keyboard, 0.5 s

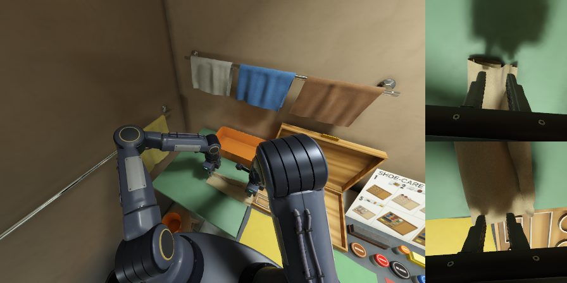R 188 676 320, -1 100 0, 50 0 87, 28. L -3 675 433, 0 100 0, 50 0 87, 28. Base. Head 15 45. Camera 736, 0 71 70, 100 0 0

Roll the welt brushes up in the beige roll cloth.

R> a1 f3 s1 L> a1 f3 s1
